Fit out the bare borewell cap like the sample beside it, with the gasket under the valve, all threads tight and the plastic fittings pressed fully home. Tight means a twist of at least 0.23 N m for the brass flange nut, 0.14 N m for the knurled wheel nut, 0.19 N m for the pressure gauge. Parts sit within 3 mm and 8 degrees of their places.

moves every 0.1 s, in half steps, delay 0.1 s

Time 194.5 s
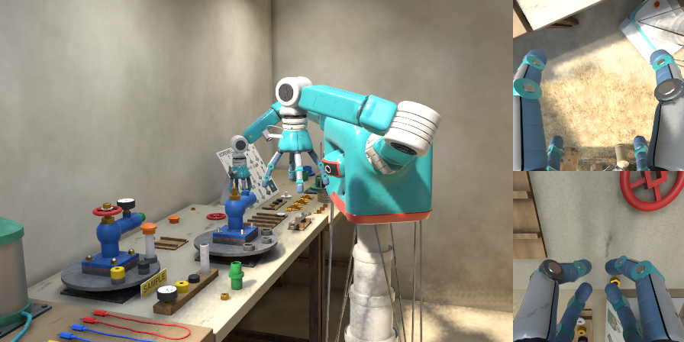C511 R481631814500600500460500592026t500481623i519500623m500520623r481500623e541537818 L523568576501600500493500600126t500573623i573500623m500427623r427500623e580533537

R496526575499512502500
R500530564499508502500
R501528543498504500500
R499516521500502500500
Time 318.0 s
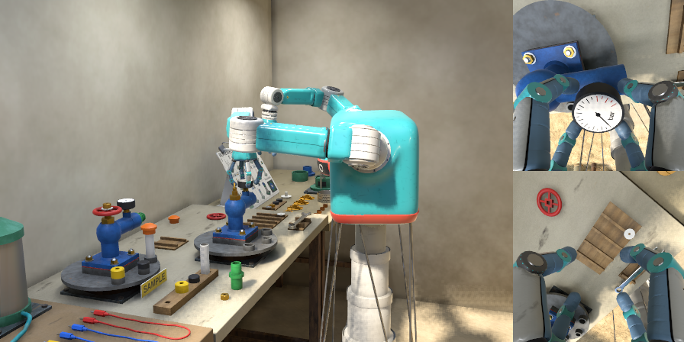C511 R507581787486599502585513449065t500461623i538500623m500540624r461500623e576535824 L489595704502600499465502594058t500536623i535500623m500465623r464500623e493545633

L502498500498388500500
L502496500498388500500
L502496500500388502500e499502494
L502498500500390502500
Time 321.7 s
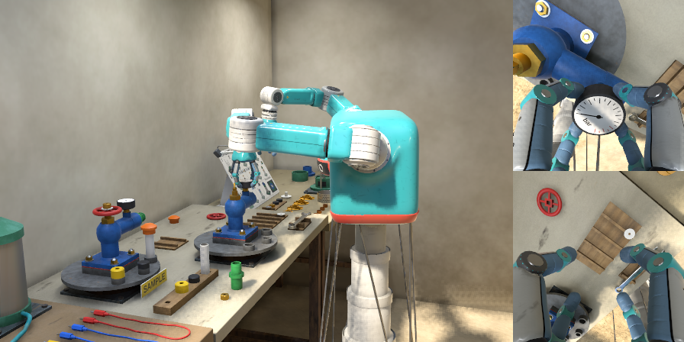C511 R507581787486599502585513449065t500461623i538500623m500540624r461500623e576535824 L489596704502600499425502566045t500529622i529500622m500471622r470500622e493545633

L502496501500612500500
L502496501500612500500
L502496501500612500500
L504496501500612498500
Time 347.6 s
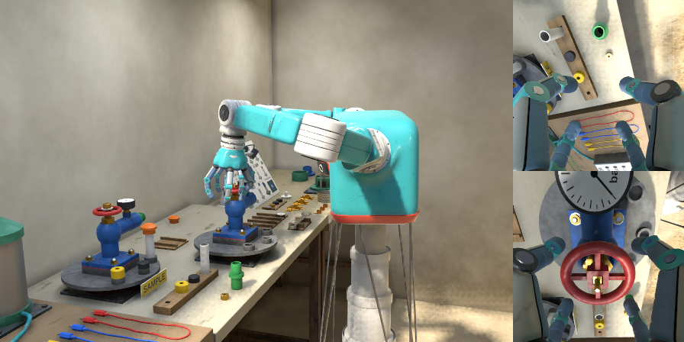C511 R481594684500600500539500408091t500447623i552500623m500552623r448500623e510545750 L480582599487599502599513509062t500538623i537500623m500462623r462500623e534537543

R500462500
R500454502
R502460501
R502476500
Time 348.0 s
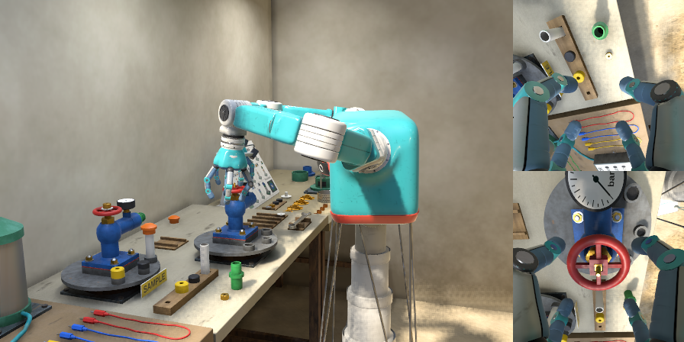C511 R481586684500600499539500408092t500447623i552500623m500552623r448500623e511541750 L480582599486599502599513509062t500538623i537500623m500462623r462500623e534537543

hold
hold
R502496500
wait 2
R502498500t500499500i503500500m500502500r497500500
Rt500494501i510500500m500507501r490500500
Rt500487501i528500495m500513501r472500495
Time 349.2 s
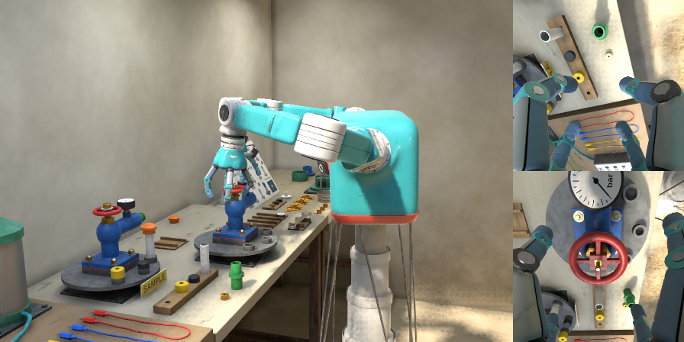C511 R481585684500600499539500408125t500431624i587500615m500569623r415500616e511540750 L480582599486599502599513509062t500538623i537500623m500462623r462500623e534537543

Ri505500495r494500495
Rr495500496
R506492509500498502500t500510500m500491500
R512482524500496502500t500513500m500487500
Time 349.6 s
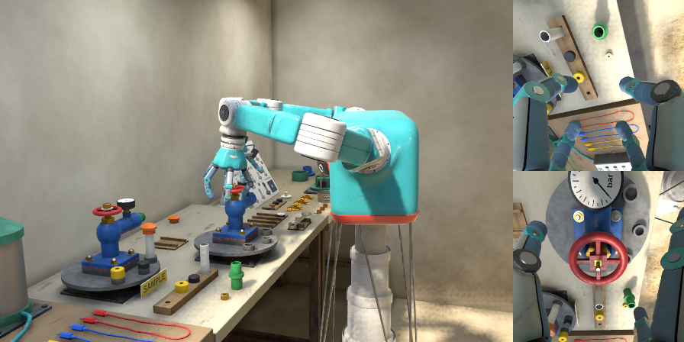C511 R481585684500600499539500408126t500427623i593500612m500572623r406500610e511540750 L480582599487599502599513509062t500538623i537500623m500462623r462500623e534537543

R520482548500494500500t500512500m500488500
R529494573500490498500t500508500m500488500
R536510592500488500500t500506500m500488500e515520599
R539520599500486500500t500505500m500488500
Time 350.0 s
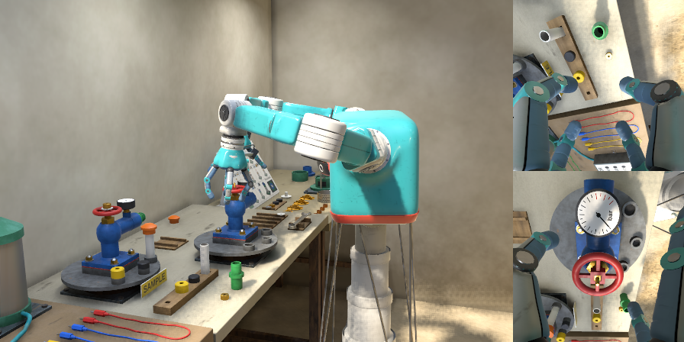C511 R485583694499600499543500410104t500441623i593500612m500559623r404500608e512539760 L480582599487599502599513509062t500538623i537500623m500462623r462500623e534537543

R540526601500482500500t500506500m500488500
R539528599502480500500t500507500m500488496
R541530599502480500500t500507500m500488493
R541530599500480498500t500508500m500488490
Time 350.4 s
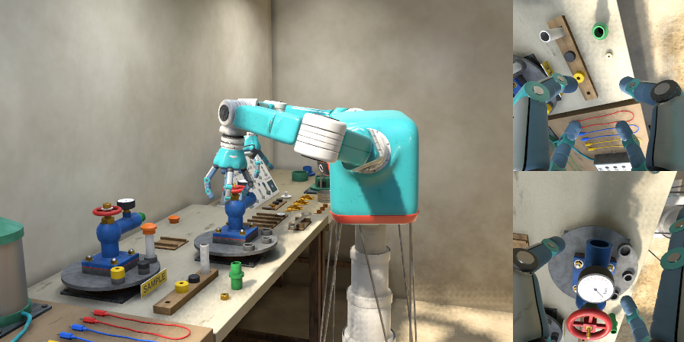C511 R493589715499600499555500416083t500448623i593500612m500544623r404500608e518545783 L480582599487599502599513509062t500538623i537500623m500462623r462500623e534537543

R539530599500478498500t500508498m500488491
R539528597502478500500t500508497m500495495
R539528597502478500500t500509493m500496497
R539530599500476500500t500511491m500497499
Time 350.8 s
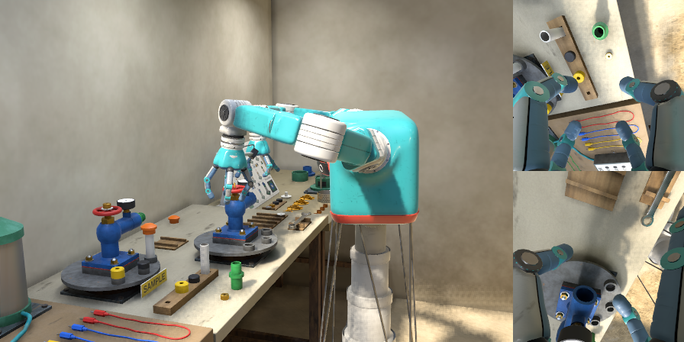C511 R501596737500600500567500426059t500458622i593500612m500530612r404500608e531549803 L480582599487599502599513509062t500538623i537500623m500462623r462500623e534537543

R540530601500476500500t500512491
R539530599500478500500t500507498i503500497m500495498r501500501
R539530597502478500500t500497502m500499500r499500500
R539530597502478500500t500498499
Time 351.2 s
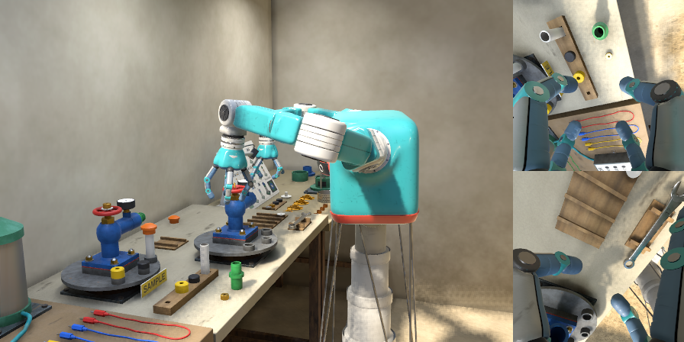C511 R510603759500600499579500439043t500471613i593500612m500527611r404500608e551550818 L480582599487599502599513509062t500538623i537500623m500462623r462500623e534537543

R538536596500478500500t500501497
R538544594500480500500t500504496i504500496
R534556584500482500500t500502499i504500497m500496498r502500501
R525570568500484500500t500505498i501500499m500489495r504500504
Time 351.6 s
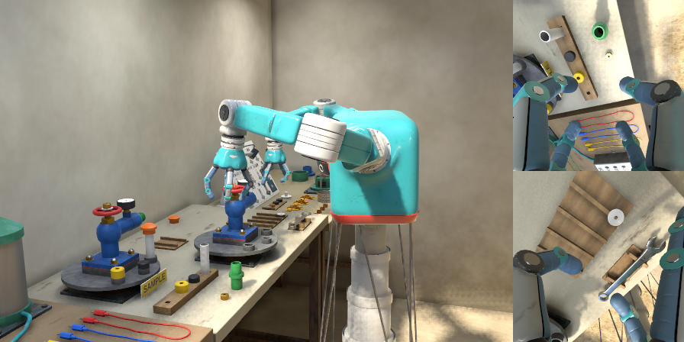C511 R518611779500600500588500452043t500470612i592500612m500527611r403500608e572546826 L480582599487599502599513509062t500538623i537500623m500462623r462500623e534537543

R518584545500486500500t500499500i504500497m500499499r501500500
R509592520502488500500t500501500m500504502r499500499e492532502
R503584503502490500500m500507503
R500564498500494502500
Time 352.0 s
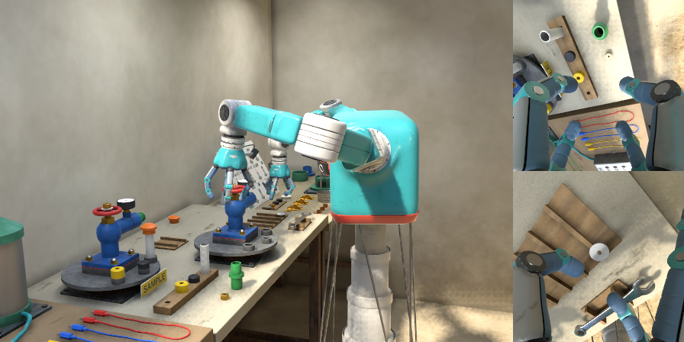C511 R522629790501600500592499462038t500472611i595500610m500523609r406500610e578550827 L480582599486599502599513509062t500538623i537500623m500462623r462500623e534537543

R502540500
R502514500
R500500500500500500500
hold
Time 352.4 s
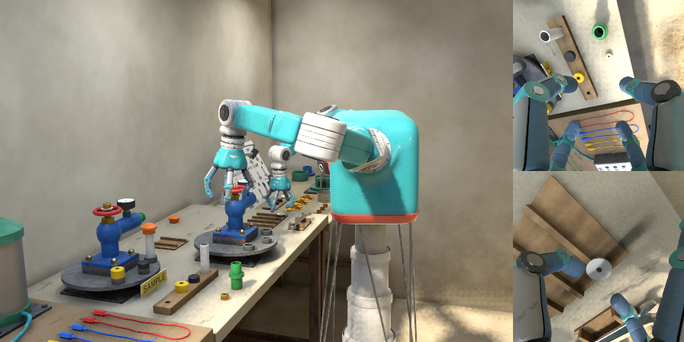C511 R522639790500600500593500464042t500473611i596500609m500527611r404500609e576555827 L480582599486599502599513509062t500538623i537500623m500462623r462500623e534537543

hold
R503518497
R505536497
R504534499
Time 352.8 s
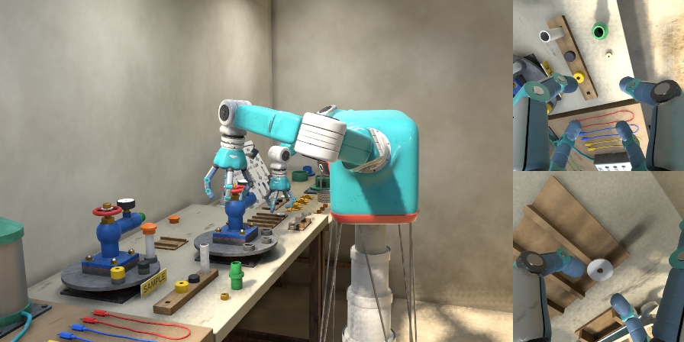C511 R522640790500600500593500464042t500473611i596500609m500528611r404500609e575556827 L480582599486599502599513509062t500538623i537500623m500462623r462500623e534537543

R502522500
R502510500
hold
Rt500499500
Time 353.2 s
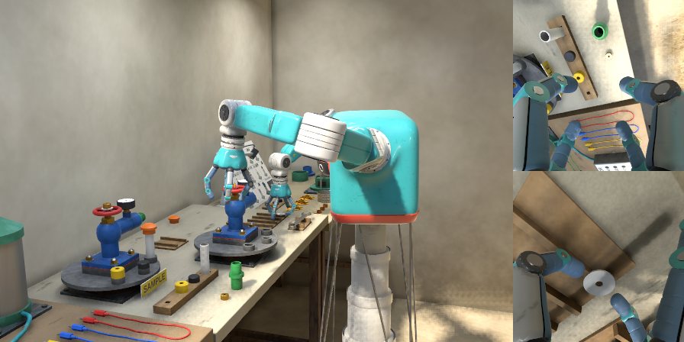C511 R522646789500600500593500464041t500473611i596500609m500528611r404500609e574559827 L480582599486599502599513509062t500538623i537500623m500462623r462500623e534537543

hold
Rt500505500m500496500
R502500500m500495500
Rm500495500
R502500500t500503501m500495500
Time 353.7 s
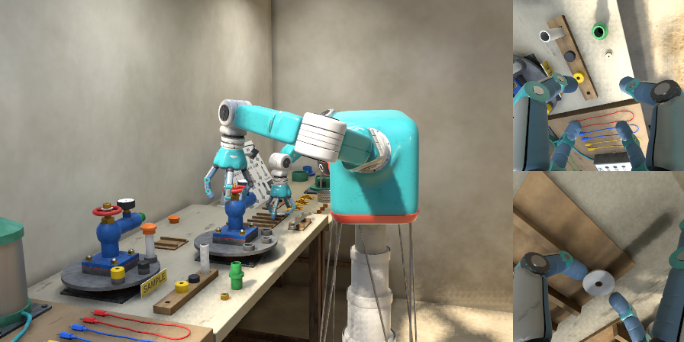C511 R522646789500600500593500464034t500477610i596500609m500524611r404500609e574559827 L480582599486599502599513509062t500538623i537500623m500462623r462500623e534537543

Rt500502501m500495500
Rt500502501m500495500
Rt500503501m500500499
Rm500500499
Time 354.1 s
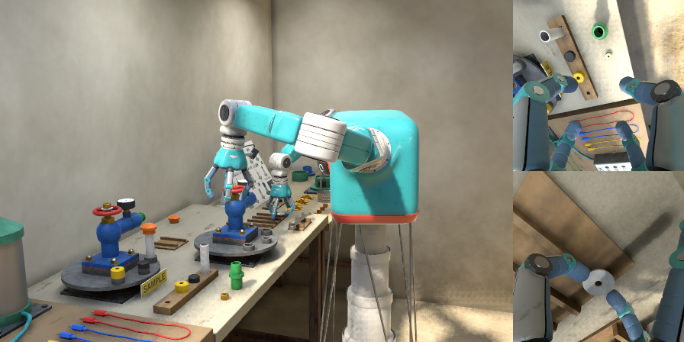C511 R522646789500600500593500464029t500479611i596500609m500521612r404500609e574559827 L480582599486599502599513509062t500538623i537500623m500462623r462500623e534537543

Rt500503500
Rt500503501
Rt500503501
Rt500499500m500499499
Rt500500499i498500502m500495498r502500502
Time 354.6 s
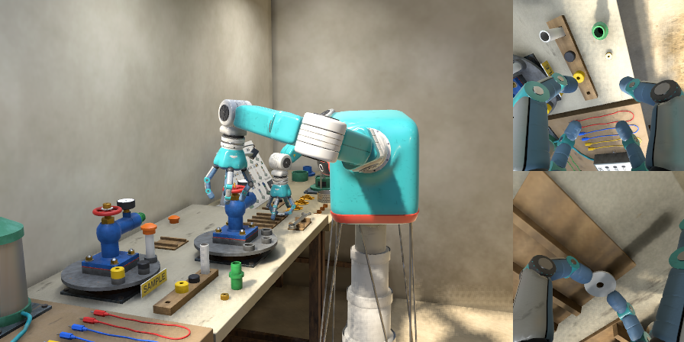C511 R522646789500600500593500464026t500483611i596500609m500522611r404500609e574559827 L480582599486599502599513509062t500538623i537500623m500462623r462500623e534537543

Rt500501498i495500504m500493497r504500503
Rm500494498r505500504
Ri495500504r505500504
Ri495500504m500495498r505500504
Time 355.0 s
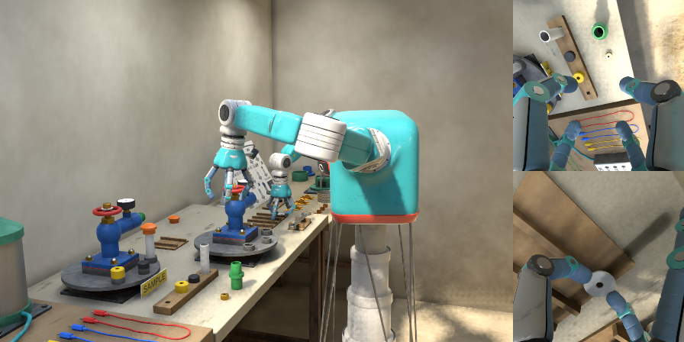C511 R522646789500600500593500464026t500482610i592500612m500521611r407500611e574559827 L480582599486599502599513509062t500538623i537500623m500462623r462500623e534537543

Ri495500504r505500504
Ri494500504r506500504
Rr506500504
Rr506500503
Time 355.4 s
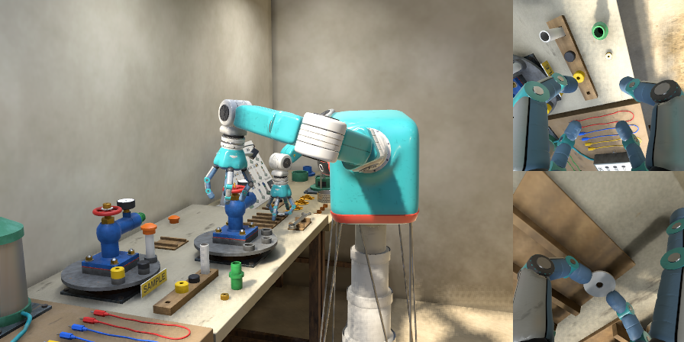C511 R522646789500600500593500464026t500482610i587500616m500521611r413500615e574559827 L480582599486599502599513509062t500538623i537500623m500462623r462500623e534537543

R500494500i497500502r506500503
R500486500i496500502r505500503
R500482500t500503499
R500480502i498500501
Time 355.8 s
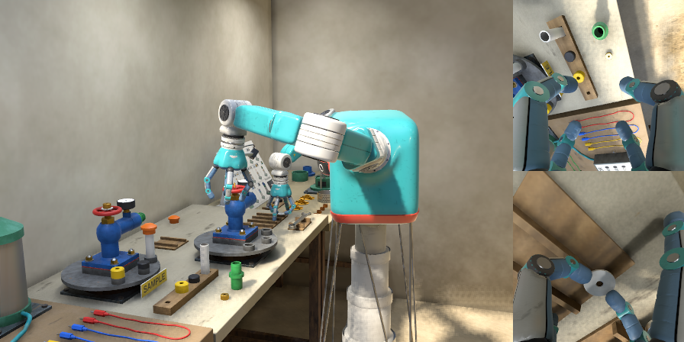C511 R522645789500600500593500464025t500482610i583500618m500520610r419500619e575559827 L480582599486599502599513509062t500538623i537500623m500462623r462500623e534537543

R500480500i498500501
R500482500
hold
hold
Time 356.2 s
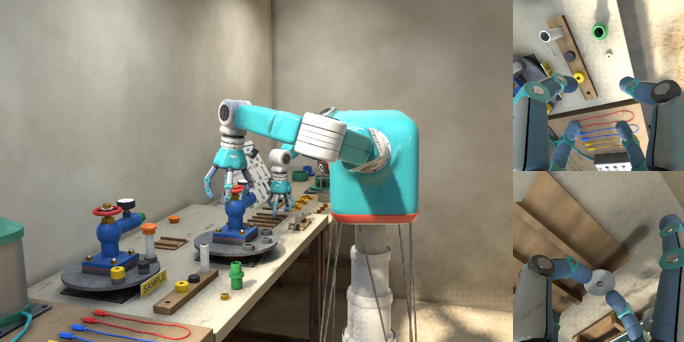C511 R522642789500600500593500464025t500482611i580500620m500520611r421500620e575557827 L480582599486599502599513509062t500538623i537500623m500462623r462500623e534537543

R502498500
hold
R502492500
R500468500
R500436500500498500500
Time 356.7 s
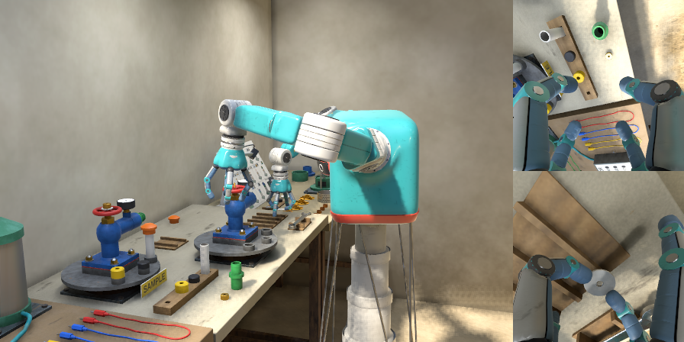C511 R522640789500600500593500464025t500482611i580500620m500520611r421500620e576556827 L480582599486599502599513509062t500538623i537500623m500462623r462500623e534537543

R502404500500496500500
R500380500500494500500
R499370494500492500500
R496370483500492498500
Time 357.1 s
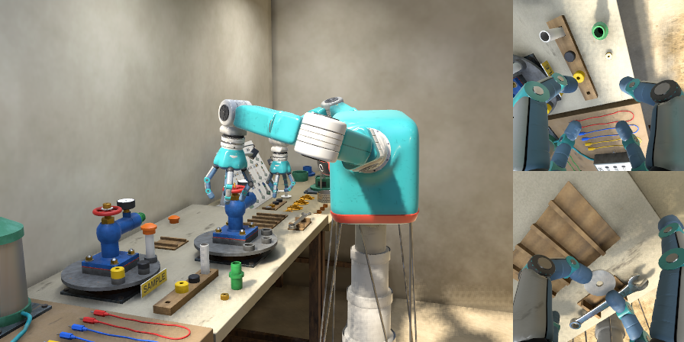C511 R522615789500600500595500468025t500482611i579500620m500520611r421500620e581543827 L480582599486599502599513509062t500538623i537500623m500462623r462500623e534537543

R485384456501492498500
R474400430502490500500e440492490
R466426405500490500500
R462452390500490498500
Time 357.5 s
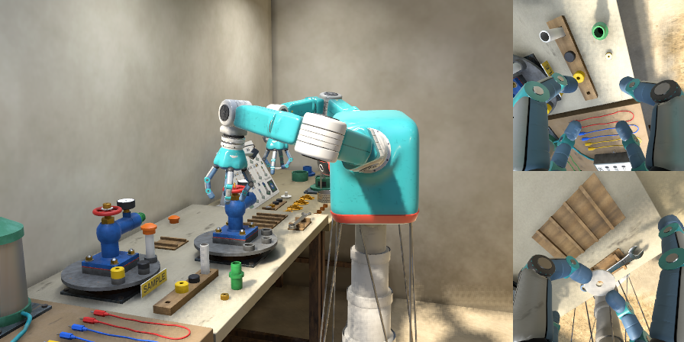C511 R518596778500600501596500474025t500482611i579500620m500520611r421500620e575540825 L480582599486599502599513509062t500538623i537500623m500462623r462500623e534537543

R458472381500490498500
R455482377500490500500
R457486377500488500500
R457488377500488500500
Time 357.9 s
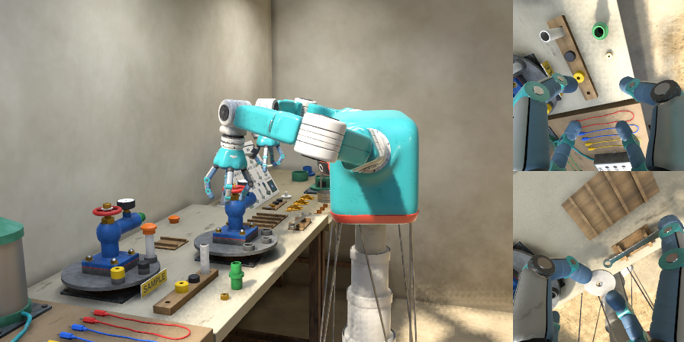C511 R509590752501600501598499481025t500482611i579500620m500520611r421500620e548545816 L480582599486599502599513509062t500538623i537500623m500462623r462500623e534537543

R459488376500490500500e398498404
R459488376500490500500
R457488377498490500500
R457488377498490500500
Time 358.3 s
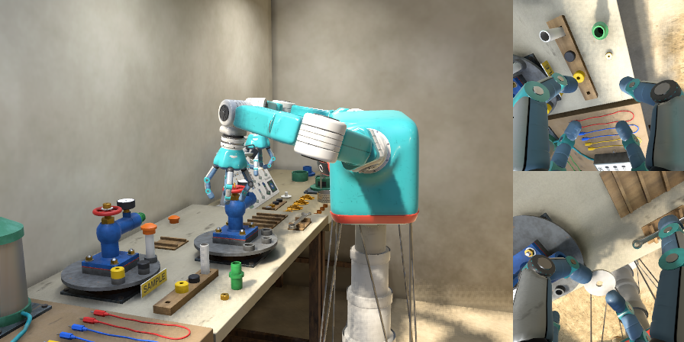C511 R499588726502600502599498489025t500482611i579500620m500520611r421500620e525545795 L480582599486599502599513509062t500538623i537500623m500462623r462500623e534537543

R457486379500490502500
R459488378500492502500
R459490378498494500500
R461496386498494500500
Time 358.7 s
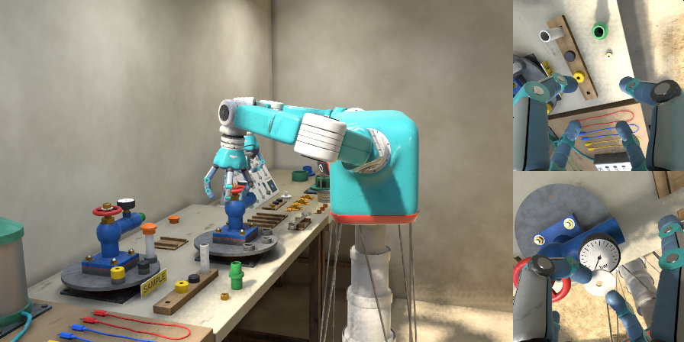C511 R490586699502600502600499496025t500482611i579500620m500520611r421500620e513543769 L480582599486599502599513509062t500538623i537500623m500462623r462500623e534537543

R469502409
R478508436500498502500t500504498m500496499
R490506468
hold
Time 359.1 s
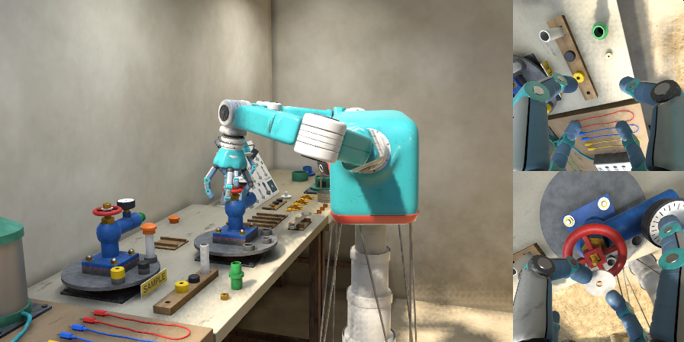C511 R483587682502600502600498498025t500483610i579500620m500521611r421500620e510542748 L480582599486599502599513509062t500538623i537500623m500462623r462500623e534537543

R500498502498500500500
Rm500494497
R500498502
R496502507
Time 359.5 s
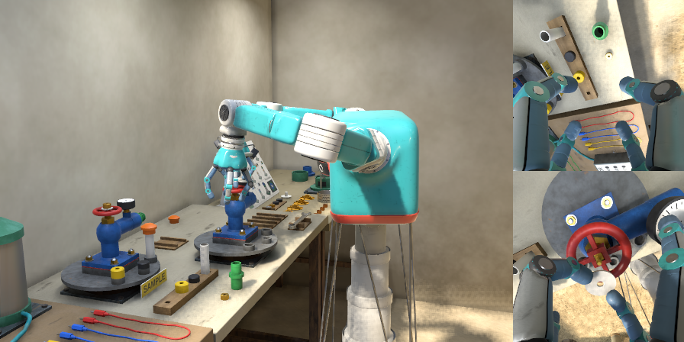C511 R483587681501600501600499498024t500483610i579500620m500521612r421500620e510543747 L480582599487599502599513509062t500538623i537500623m500462623r462500623e534537543

R491506513500500498500
R489510513501500496500
R490512511501500496500
hold
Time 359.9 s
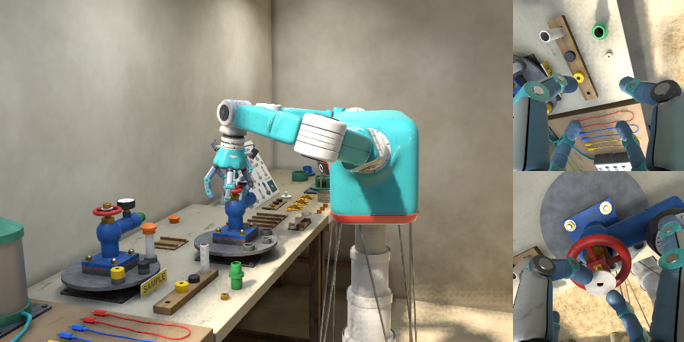C511 R481590684503600502600497498024t500483610i579500620m500521612r421500620e510544748 L480582599487599502599513509062t500538623i537500623m500462623r462500623e534537543

hold
hold
hold
R500498500
hold
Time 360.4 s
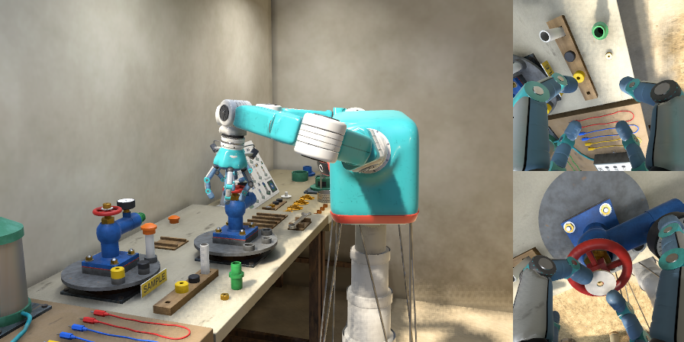C511 R481590684504600502600496498024t500483610i579500620m500521612r421500620e510544748 L480582599487599502599513509062t500538623i537500623m500462623r462500623e534537543

R502500500
hold
R502502500
hold
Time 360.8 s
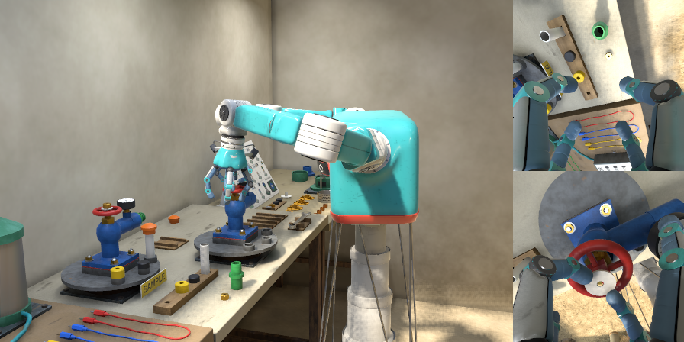C511 R480591684504600502600496498024t500483610i579500620m500521612r421500620e510545748 L480582599487599502599513509062t500538623i537500623m500462623r462500623e534537543

R502502500
hold
hold
hold
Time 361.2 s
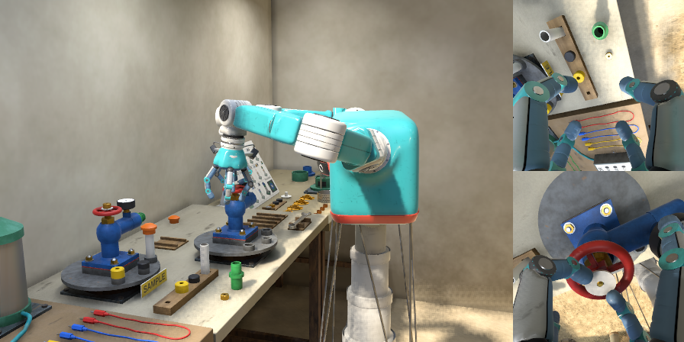C511 R480591684504600502600496498024t500483610i579500620m500521612r421500620e510545748 L480582599487599502599513509062t500538623i537500623m500462623r462500623e534537543

R502508500
R500518500
R500514500500500498500
hold
hold
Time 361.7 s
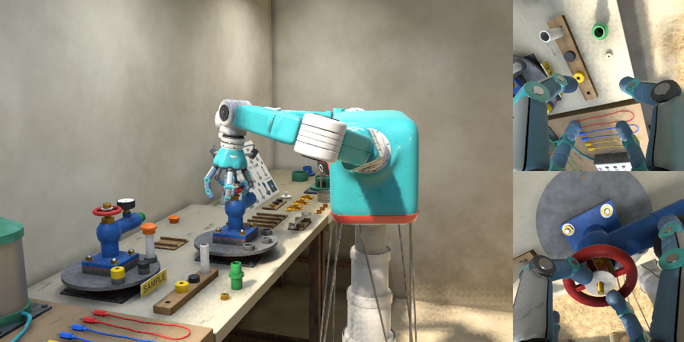C511 R480594684505600501600496498025t500483610i579500620m500521612r421500620e510547748 L480582599487599502599513509062t500538623i537500623m500462623r462500623e534537543

Rt500502499m500495498
Rt500501499m500498499
Rt500499500m500501500
Rt500498500m500502500
Rt500496500m500504500
Rt500492500i504500498m500507500r496500498
Rt500492501i510500494r490500494
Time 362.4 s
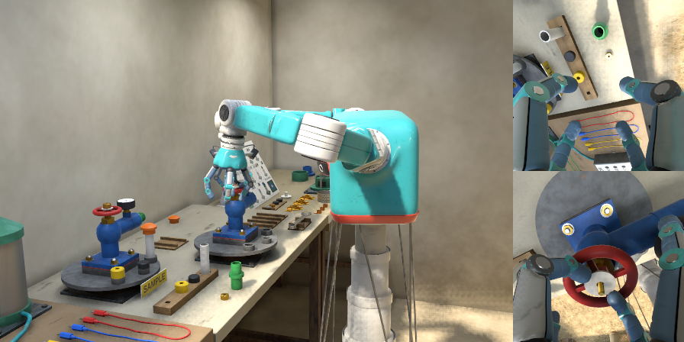C511 R480594684505600501600495498029t500480610i580500620m500523612r421500620e510547748 L480582599487599502599513509062t500538623i537500623m500462623r462500623e534537543

Rt500494501i511500493r489500493
Rt500496501i511500493r489500492
Ri509500493r491500493
Rr493500495
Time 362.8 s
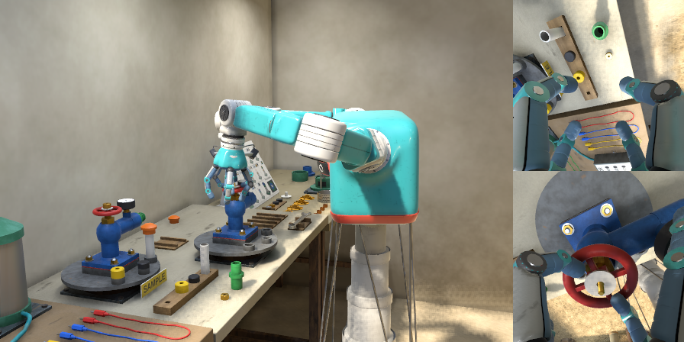C511 R480594684505600501600495498041t500473611i592500613m500528612r410500613e510547748 L480582599486599502599513509062t500538623i537500623m500462623r462500623e534537543

hold
Ri503500497r498500498
Rr499500499
R502494501
R502484501i502500498
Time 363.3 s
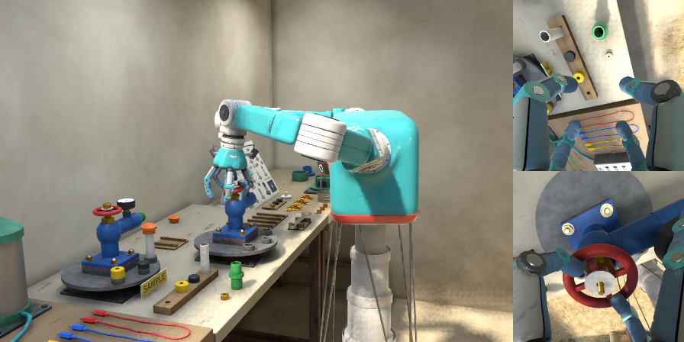C511 R480594684505600501600495498042t500472611i594500610m500528611r405500609e510547748 L480582599486599502599513509062t500538623i537500623m500462623r462500623e534537543

R502472500
R502466500
R502470500
R502482500i502500498
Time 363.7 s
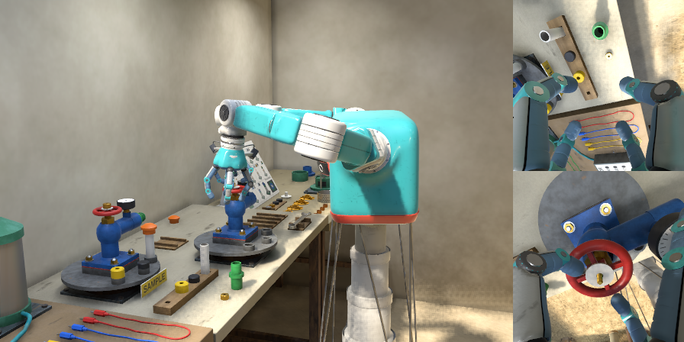C511 R480590684505600501600495498043t500472611i594500611m500528612r404500608e510544748 L480582599487599502599513509062t500538623i537500623m500462623r462500623e534537543

hold
hold
Ri502500498
R503496503 L502500500500496500500t500497500i496500500m500504500r504500500
R509496527500500502500 L500514500502480500500t500489500i489500500m500511500r511500500
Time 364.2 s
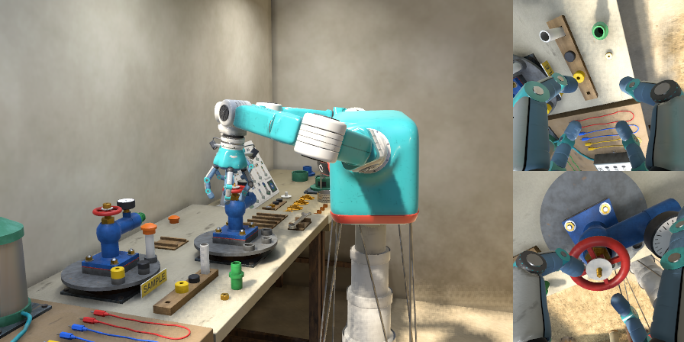C511 R480588684505600501600495498043t500472611i593500612m500528612r404500608e510543747 L480582599487599502599513509062t500538623i537500623m500462623r462500623e534537543

R516494556501500504500i502500498 L500530498506460499500t500495499i491500498m500509498r509500498
R524492587499500504500i504500496 L500544498509434496500t500499500i498500500m500503500r502500500
R531490606499500504500 L499550496511412495500t500496500i496500500m500504500r504500500e500506498
R534490617501500506500 L499552496511400495500t500497501
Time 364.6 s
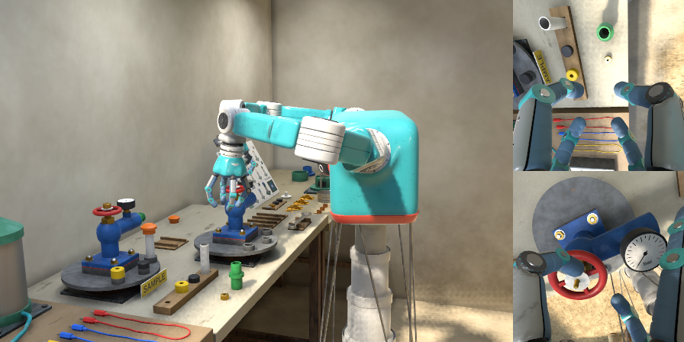C511 R483587695502600501600498498043t500472611i592500613m500528612r404500608e511543760 L480588598488599502592511537048t500532622i529500622m500471622r471500622e533539543

R534490619501500506500 L499548494511396495500
R534490619500500506500 L499546494511394495500t500497500i495500499m500506499r505500499
R534490619 L499542494509394496500t500487495i482500493m500519492r518500493
R534490619501500504500 L499542496509394496500t500495499i494500499m500506498r506500499
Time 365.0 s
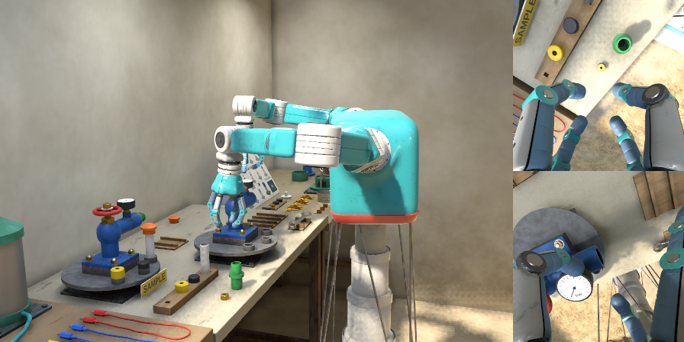C511 R490585721497600501600503498043t500472611i592500612m500528612r404500608e520543786 L479599597491600501541503591041t500528623i526500623m500473623r473500623e532541543

R534490619501500506500 L499542496509394496500t500502501i504500502m500496502r496500502
R532490620501500506500 L499540496507394496500m500489504
R532490620501500506500 L500538498507394494500
R534490619501500506500 L499540496507394494500
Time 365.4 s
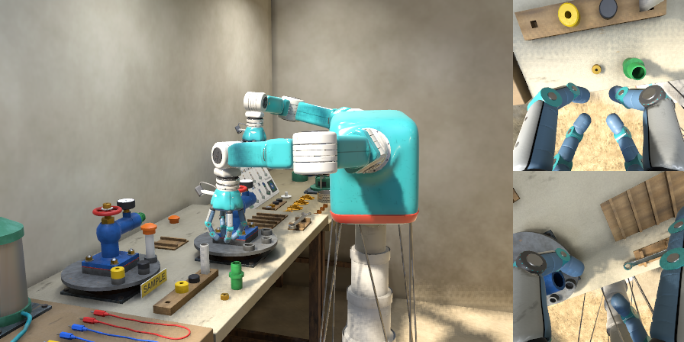C511 R497584747493600501600507498043t500472611i592500612m500528612r404500608e537542807 L478609597493600501465497594035t500525623i523500623m500477622r476500623e530546543

R534490619501500506500 L499540496505396497500r499500500e491514504
R533490615500500506500 L499542496505396497500e491516504
R532490612501500506500 L499542496503394497500e491516504
R525490591501500504500 L499546496503392495500
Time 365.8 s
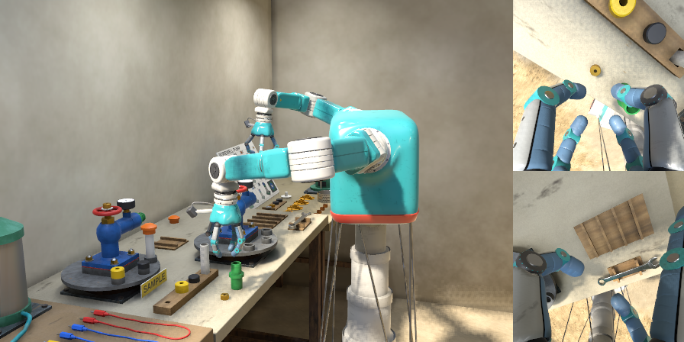C511 R505582775488599501599512498043t500472611i592500612m500528612r404500608e567538823 L478619596496600501405496532041t500527623i526500623m500473623r473500623e528550544

R518492562500500502500 L497548495503394495500
R508496531 L497554495501398496500
R502498510 L499558496501408496500
L499554496500434498500
